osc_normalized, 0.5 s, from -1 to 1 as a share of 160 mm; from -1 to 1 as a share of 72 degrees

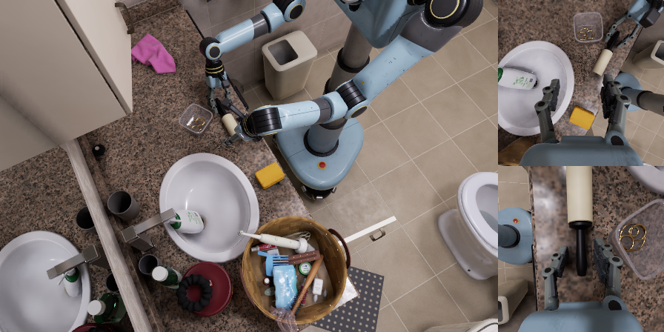R 526 -93 21, 14 47 -87, 99 0 17, 46. L 569 119 211, 22 -46 -86, -91 -42 0, 72. Camera 769 615 1234, -17 -34 -93, -88 47 -1

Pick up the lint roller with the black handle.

[0.003, 0.002, -0.020, 0.000, 0.000, 0.000, 0.89, 0.000, 0.000, 0.000, 0.000, 0.000, 0.000, -0.38]
